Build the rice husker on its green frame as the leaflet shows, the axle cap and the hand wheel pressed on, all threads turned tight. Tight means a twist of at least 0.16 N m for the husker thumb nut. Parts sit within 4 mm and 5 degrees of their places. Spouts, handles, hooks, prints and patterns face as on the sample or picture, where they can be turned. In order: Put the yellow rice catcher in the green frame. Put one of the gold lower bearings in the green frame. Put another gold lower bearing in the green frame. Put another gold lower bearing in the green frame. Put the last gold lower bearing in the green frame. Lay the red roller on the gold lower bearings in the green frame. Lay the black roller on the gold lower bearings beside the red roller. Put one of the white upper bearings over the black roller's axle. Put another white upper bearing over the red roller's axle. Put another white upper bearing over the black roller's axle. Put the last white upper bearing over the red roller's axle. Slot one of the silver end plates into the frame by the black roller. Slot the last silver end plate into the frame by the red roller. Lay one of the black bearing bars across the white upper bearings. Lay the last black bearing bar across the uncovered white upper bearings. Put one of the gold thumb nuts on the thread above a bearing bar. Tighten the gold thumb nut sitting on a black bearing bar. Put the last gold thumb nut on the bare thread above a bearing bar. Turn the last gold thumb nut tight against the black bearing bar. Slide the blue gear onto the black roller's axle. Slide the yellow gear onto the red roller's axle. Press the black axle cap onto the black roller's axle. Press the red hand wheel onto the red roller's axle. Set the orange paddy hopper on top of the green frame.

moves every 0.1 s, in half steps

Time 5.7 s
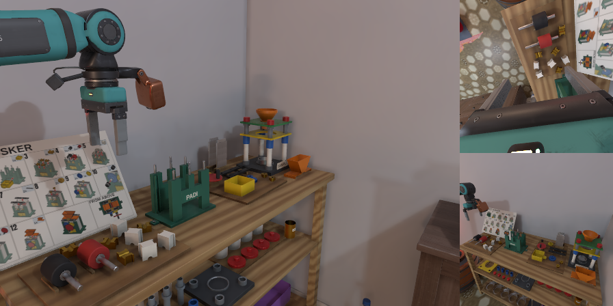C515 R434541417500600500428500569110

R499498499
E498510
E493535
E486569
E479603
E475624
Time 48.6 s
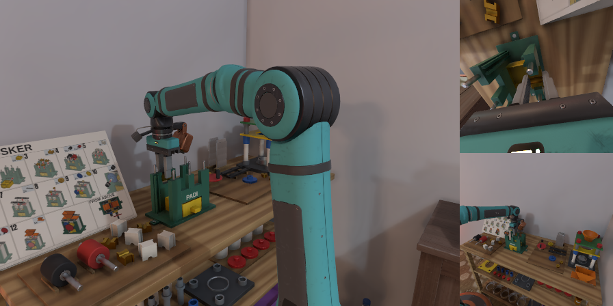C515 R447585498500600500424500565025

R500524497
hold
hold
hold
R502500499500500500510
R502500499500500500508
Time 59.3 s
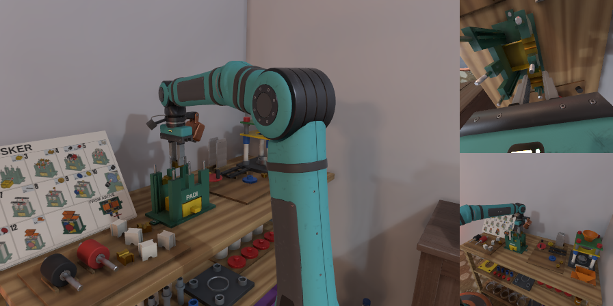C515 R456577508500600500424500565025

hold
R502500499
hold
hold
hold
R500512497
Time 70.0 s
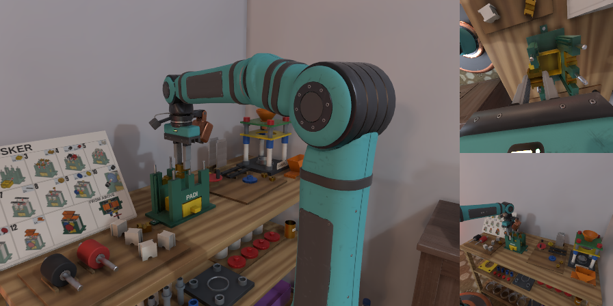C515 R464573483500600500424500565025

hold
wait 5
R500498497
hold
hold
R500504497
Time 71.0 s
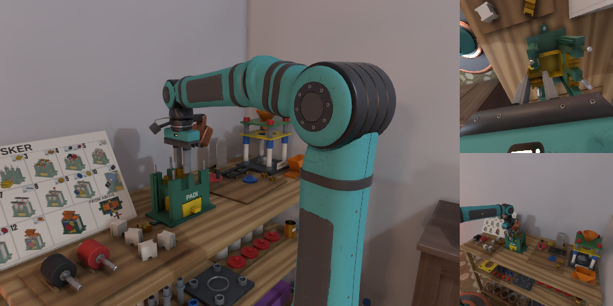C515 R464575483500600500424500565025

R500510497
R502514499
R502512499
hold
R500502497
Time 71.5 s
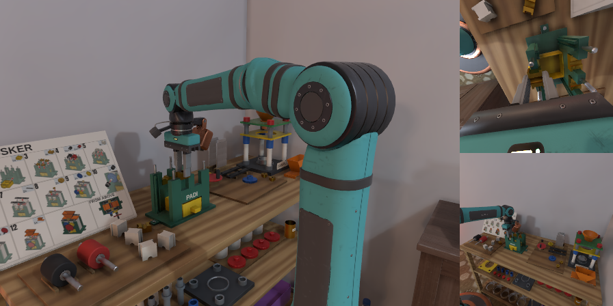C515 R464578483500600500424500565025

hold
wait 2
R500510500
R500526500
R502540499
R500544497
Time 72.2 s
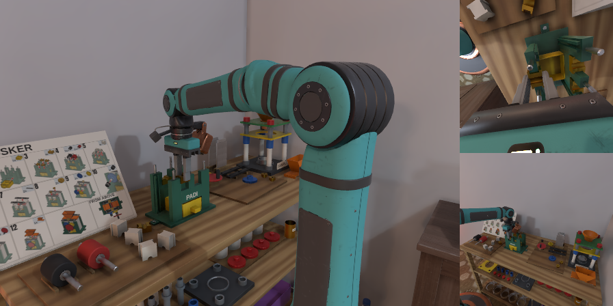C515 R464582483500600500424500565025

R500536497502502499500
R500524497
R502510499
hold
R502500499
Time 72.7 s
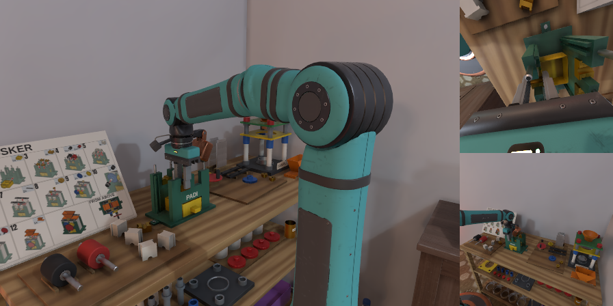C515 R464588483500600500425500566025

hold
hold
R500500497500500500510
R500500497500500500508
hold
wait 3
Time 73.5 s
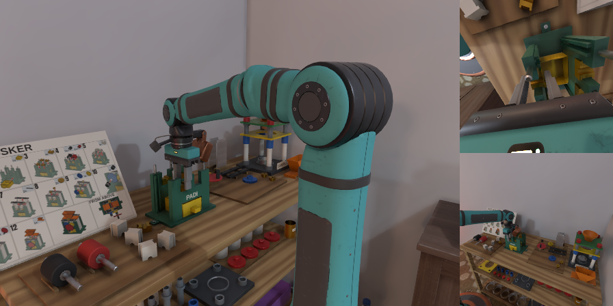C515 R464588483500600500425500566033

R502478499
R502454499
R502424499
R500408497
R496408495500498500500
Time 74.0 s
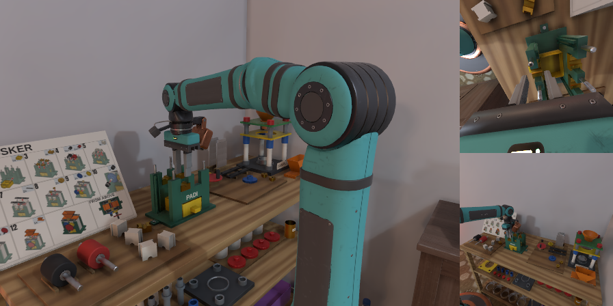C515 R464575483500600501425500566033

R493422492500494500500
R492448491500484500500
R491470489500474500512
R490486488500464500500
R487490485500458500500
